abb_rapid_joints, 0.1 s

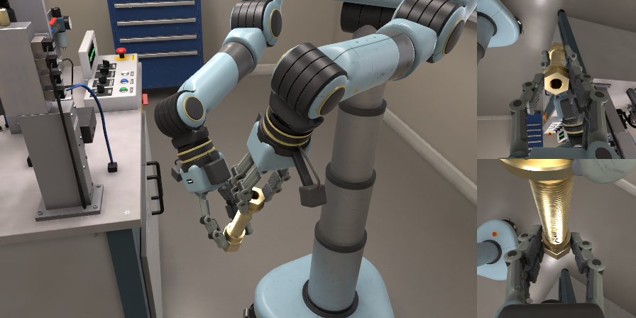R joints 36 -10 45 23 -74 -78, 570 -20 965, 9 52 -85, 98 -20 -1, 36. L joints 48 -13 47 14 -97 -112, 581 29 1079, -10 -37 -93, 84 -53 12, 32. Torso joints 692. Camera 1023 301 1471, -70 -48 -53, -56 83 0
T_ROB_R: MoveAbsJ [35.7,-10.1,45.1,23.4,-73.5,-78.5], vmax, fine, tool0;
T_ROB_R: g_MoveTo 35.8;
T_ROB_L: MoveAbsJ [47.8,-12.7,47.0,13.8,-97.2,-112.4], vmax, fine, tool0;
T_ROB_L: g_MoveTo 32.1;
Set_torso [691.8];

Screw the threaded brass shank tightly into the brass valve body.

T_ROB_R: MoveAbsJ [35.5,-10.1,45.8,23.3,-73.7,-78.5], vmax, fine, tool0;
T_ROB_R: g_MoveTo 0.1;
T_ROB_L: MoveAbsJ [48.5,-12.6,45.8,14.2,-97.4,-139.2], vmax, fine, tool0;
T_ROB_L: g_MoveTo 0.0;
